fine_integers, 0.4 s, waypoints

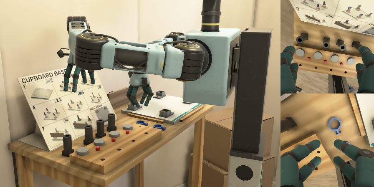R 360 -103 88, -1 -1 -100, -60 -80 1, 23, tips 19 -20 131, 19 20 131, -19 20 131, -19 -20 131. L 514 123 208, 0 0 -100, 0 -100 0, 112, tips 19 66 131, 19 -66 131, -19 -66 131, -19 66 131. Base. Camera -163 1160 512, 37 -89 -27, -92 -38 0
35963,-10325,8780,29709,-9926,-68,2320,1877,-1970,13078,1857,1970,13111,-1857,1988,13104,-1857,-1989,13094,51363,12281,20760,-31399,2,24,11170,1855,6610,13104,1857,-6612,13102,-1857,-6611,13103,-1857,6614,13101,0,0,0

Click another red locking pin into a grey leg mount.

34264,2027,8165,31063,-4778,67,2312,1877,-1964,13081,1857,1962,13116,-1857,1930,13142,-1857,-1917,13123,51352,12335,20744,-31408,0,24,11170,1855,6611,13104,1857,-6612,13102,-1857,-6611,13102,-1857,6616,13100,-13,12,1
